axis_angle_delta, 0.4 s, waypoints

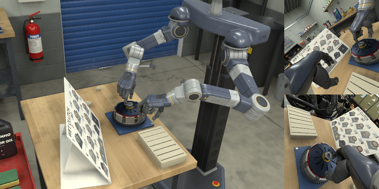R 524 -21 105, 0 1 -100, 82 58 1, 29, tips 15 18 124, 14 81 126, 6 44 74, -10 40 66, -21 39 60. L 570 209 171, 22 -21 -95, -68 67 -30, 45, tips 15 -17 124, 24 -77 126, 6 -77 125, -10 -40 66, -22 -39 59. Base. Camera 1232 1084 950, -49 -69 -53, -83 55 5

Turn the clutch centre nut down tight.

right position: -2.4 0.9 -0.1; rotation: -0.57 0.80 0.18 0.6; gripper: 2.4; thumb: -0.1 0.0 0.0; index: 0.2 -1.1 -0.1; middle: 0.0 0.0 0.0; ring: 0.0 0.0 0.0; little: 0.0 0.0 0.0
left position: -0.1 -0.1 0.1; rotation: 0.75 -0.65 0.15 0.1; gripper: 4.6; thumb: 0.0 0.0 0.0; index: 0.0 0.0 0.0; middle: 0.0 0.0 0.0; ring: 0.0 0.0 0.0; little: 0.0 0.0 0.0
base: 0.0 0.0 -0.1
